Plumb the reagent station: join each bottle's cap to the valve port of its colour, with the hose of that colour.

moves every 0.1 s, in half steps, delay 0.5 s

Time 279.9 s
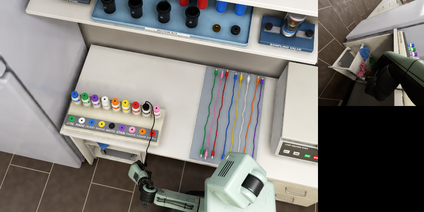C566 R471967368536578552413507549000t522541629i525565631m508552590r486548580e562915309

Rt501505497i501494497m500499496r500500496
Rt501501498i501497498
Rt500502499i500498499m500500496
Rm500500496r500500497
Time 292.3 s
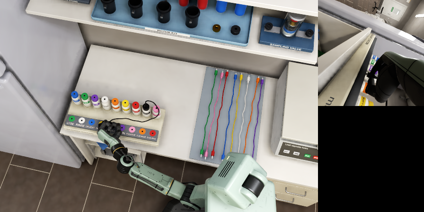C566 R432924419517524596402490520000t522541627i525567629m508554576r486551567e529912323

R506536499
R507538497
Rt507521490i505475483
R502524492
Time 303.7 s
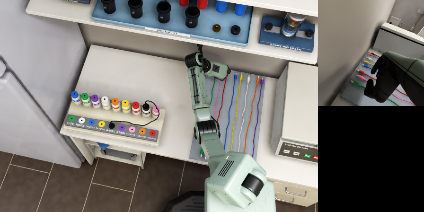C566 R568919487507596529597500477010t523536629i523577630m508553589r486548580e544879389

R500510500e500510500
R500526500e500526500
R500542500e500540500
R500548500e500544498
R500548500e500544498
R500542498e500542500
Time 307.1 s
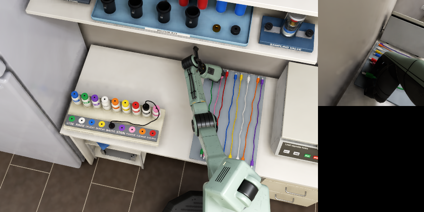C566 R565943495506596528598500478009t523536628i523576630m508553589r486548580e542881397

Rt500500499i500497498
Rt501510494i502488493m500500497r500500497
Rt503520489i504481487m500500496r500500496
Rt503524487i505479486
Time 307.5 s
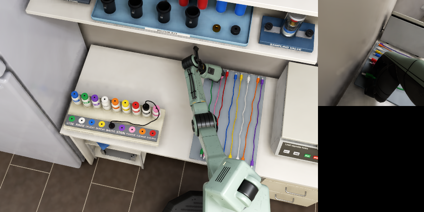C566 R565943495506596528598500478004t522539628i524572631m508553589r486548580e542881397

Rt503524487i505478487m500500496r500500496
Rt503521489i504481489m500500496
Rt502518491i504482490m500500496r500500497
Rt502521489i504480488m500500496r500501497
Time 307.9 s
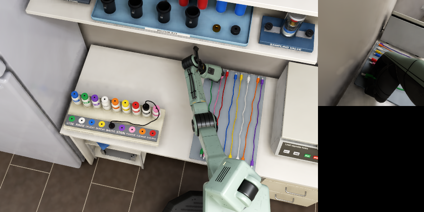C566 R565943495506596527598500478001t523540627i525569629m508553588r486548578e542881397

Rt502523487i505477486m500500496r500501497
Rr500501497
Ri505477485m500500497r500501497
R500506498m500501497
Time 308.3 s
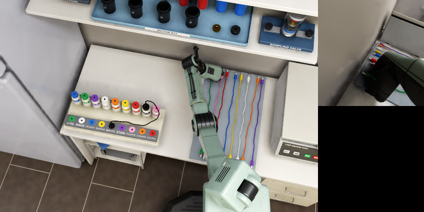C566 R565943495506596528598500478000t523542627i525569629m508553583r486548574e542881397

R500494498
R500480500r500502499
R500468502i505478485
R500464500t502519489i504482488m500501499r500501498
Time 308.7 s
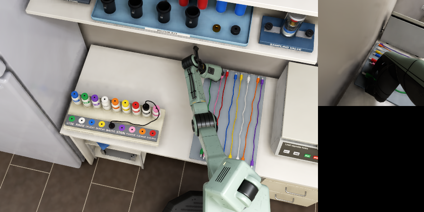C566 R565942495506596528598500478000t523542628i525568630m508553578r486550570e542881398

R500478498t501515492i503485491m500501498r500501498
R500492500t500510495i502489494
Ri501490494
Rt501510495m500500501r500500501
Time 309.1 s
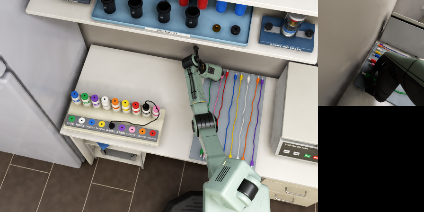C566 R565940495506596527598500478000t523542628i524568630m508554576r486551568e542881397

R500500500
R500498500
R500486492
R500472482
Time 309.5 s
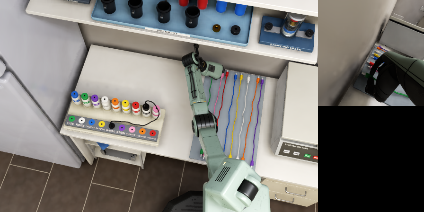C566 R565936495506596527598500478001t522542628i525568631m508555574r486552566e542882397

R498464471500496498500t502511494i503488493m500499501
R497464463500490498500t502514493i503486491r500499501
R498464459500490498500t502517491i503484489
R496468456501486496500t502520489i503480487
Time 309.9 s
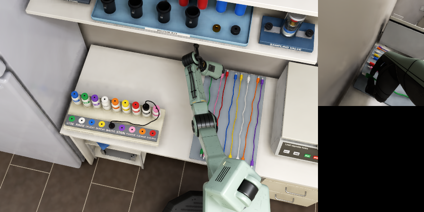C566 R565935495506596527598500478001t522542628i524568630m508555575r486553567e542883396

R495478450499478494500t503523487i504478485
R495488442498474491500t503523486i504477484
R495490440498472489500
R495492432495466485500
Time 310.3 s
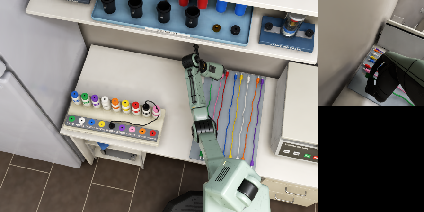C566 R565927488505596528599500483000t523542628i526568630m508554576r486552567e543893389

R493492419488458479500
R489494410482452476500
R488494406479450471500
R488494404476450469500
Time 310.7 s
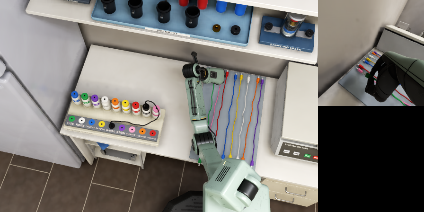C566 R564923477505596529600495499000t523542628i524568631m508554576r486552568e543906376

R488494406472452466500
R487494408470454464500
R489496412470454464500
R488496414470456464500
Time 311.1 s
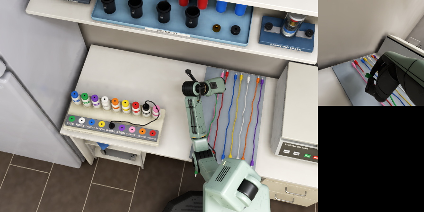C566 R562921458512597523593481533000t523542628i524568631m508554576r486552568e544918357

R488498416468456463500
R488498418468456463500
R487498420469458461500
R487500422469458461500
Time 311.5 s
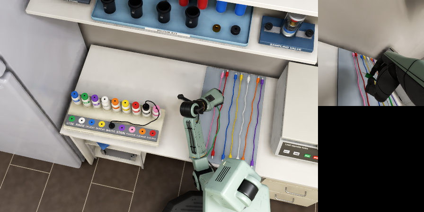C566 R560919437531594511567470567000t523542628i524568631m508554576r486552568e545926339

R488500424469458461500
R486500428471458462500
R479502433475458462500
R463502440480456466500
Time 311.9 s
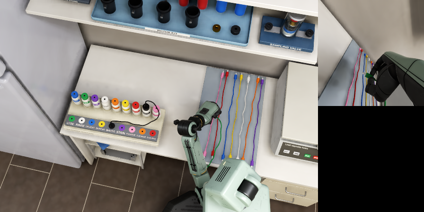C566 R559917419554584506532473591000t523542628i524568631m508554576r486552568e549930323

R442500452489458471500
R426500461496458477500
R421502468500462482500
R418502472503464484500
